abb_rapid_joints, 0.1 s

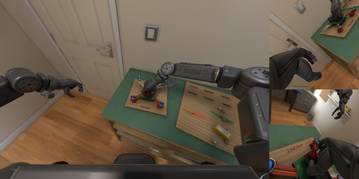R joints 91 40 -107 94 122 -52 -62, 486 -90 93, 0 -2 -100, -17 99 -2, 19, tips 14 17 90, 14 61 92, 6 37 62, -8 33 55, -18 33 49. L joints 121 91 -122 126 85 -53 7, 429 316 173, 0 0 -100, -87 50 0, 32, tips 13 -17 104, 20 -62 105, 5 -62 105, -8 -34 55, -18 -32 50. Torso joints 755. Base. Head 0 50. Camera 130 0 561, 64 0 -77, 0 -100 0
T_ROB_R: MoveAbsJ [91.3,40.3,-106.9,93.9,122.5,-52.0,-61.5], vmax, fine, tool0;
T_ROB_R: g_MoveTo 18.9;
T_ROB_R: Set_thumb [13.5,17.4,90.4];
T_ROB_R: Set_index [13.7,61.0,91.7];
T_ROB_R: Set_middle [5.6,36.8,62.0];
T_ROB_R: Set_ring [-8.1,33.5,55.4];
T_ROB_R: Set_little [-18.3,33.3,48.7];
T_ROB_L: MoveAbsJ [121.0,91.5,-121.6,126.2,84.7,-52.9,6.5], vmax, fine, tool0;
T_ROB_L: g_MoveTo 32.4;
T_ROB_L: Set_thumb [12.8,-16.7,104.1];
T_ROB_L: Set_index [20.3,-61.5,105.2];
T_ROB_L: Set_middle [4.9,-61.8,104.9];
T_ROB_L: Set_ring [-8.5,-33.7,55.5];
T_ROB_L: Set_little [-18.1,-32.5,50.0];
Set_torso [755.3];
Set_base [0.0,0.0,0.0];
Set_head [0.1,49.9];

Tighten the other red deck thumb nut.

T_ROB_R: MoveAbsJ [88.4,31.1,-103.5,80.1,128.9,-73.9,-92.8], vmax, fine, tool0;
T_ROB_R: Set_thumb [13.6,17.4,90.4];
T_ROB_R: Set_index [13.4,61.8,91.7];
T_ROB_R: Set_middle [5.6,36.8,62.1];
T_ROB_R: Set_ring [-8.1,33.5,55.6];
T_ROB_R: Set_little [-17.3,32.3,50.2];
T_ROB_L: MoveAbsJ [120.7,91.5,-121.9,126.3,84.4,-52.5,6.5], vmax, fine, tool0;
T_ROB_L: Set_thumb [12.9,-16.5,104.2];
T_ROB_L: Set_index [20.3,-61.1,105.1];
T_ROB_L: Set_ring [-8.5,-33.8,55.6];
T_ROB_L: Set_little [-18.0,-32.3,49.4];
Set_torso [757.9];
